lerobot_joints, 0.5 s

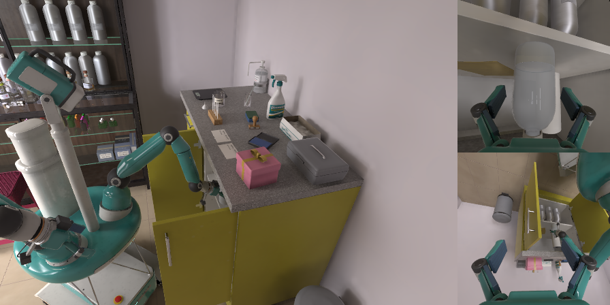R joints 1 -8 94 15 79 -70, 393 -206 432, 26 56 -79, -91 42 0, 96. L joints 29 33 119 -133 52 149, 479 548 77, 38 72 -58, -88 47 0, 96. Torso joints 251. Camera 978 -486 1124, -36 75 -56, 89 46 5
{"right_j1.pos": 1.1, "right_j2.pos": -7.8, "right_j3.pos": 93.9, "right_j4.pos": 15.3, "right_j5.pos": 78.9, "right_j6.pos": -69.7, "right_grip.pos": 100, "left_j1.pos": 29.3, "left_j2.pos": 33.1, "left_j3.pos": 118.8, "left_j4.pos": -132.8, "left_j5.pos": 51.8, "left_j6.pos": 148.9, "left_grip.pos": 100, "t1.pos": 251.5}

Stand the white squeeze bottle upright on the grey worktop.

{"right_j1.pos": 1.1, "right_j2.pos": -7.8, "right_j3.pos": 93.9, "right_j4.pos": 15.2, "right_j5.pos": 78.9, "right_j6.pos": -69.7, "right_grip.pos": 100, "left_j1.pos": 30.3, "left_j2.pos": 34.1, "left_j3.pos": 116.3, "left_j4.pos": -133.2, "left_j5.pos": 50.4, "left_j6.pos": 148.0, "left_grip.pos": 71, "t1.pos": 251.5}
